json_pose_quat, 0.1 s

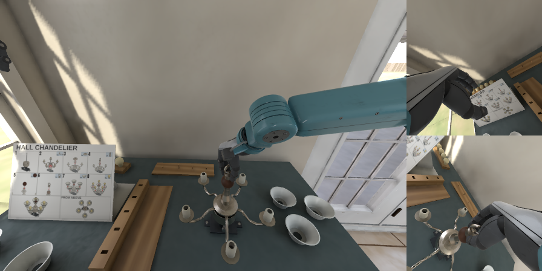R 480 -149 258, -7 -1 -100, 99 15 -7, 17, tips 11 31 124, 22 62 125, 4 63 125. L 539 329 549, 0 0 -100, -100 0 0, 50, tips 15 -14 125, 21 -79 125, 4 -80 126. Base. Head -11 27. Camera 193 -17 547, 87 -17 -46, -19 -98 0
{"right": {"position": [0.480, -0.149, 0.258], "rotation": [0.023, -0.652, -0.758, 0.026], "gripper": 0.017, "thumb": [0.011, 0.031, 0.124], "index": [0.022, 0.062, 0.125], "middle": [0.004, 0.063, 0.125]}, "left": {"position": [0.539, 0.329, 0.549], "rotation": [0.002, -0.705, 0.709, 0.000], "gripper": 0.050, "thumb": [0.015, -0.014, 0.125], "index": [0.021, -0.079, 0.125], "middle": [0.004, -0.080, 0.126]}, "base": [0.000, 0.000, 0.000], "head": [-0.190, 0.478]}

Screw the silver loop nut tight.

{"right": {"position": [0.481, -0.150, 0.258], "rotation": [0.028, -0.798, -0.602, 0.020], "gripper": 0.002, "thumb": [0.019, 0.056, 0.115], "index": [0.021, 0.047, 0.119], "middle": [0.004, 0.053, 0.121]}, "left": {"middle": [0.004, -0.080, 0.125]}}
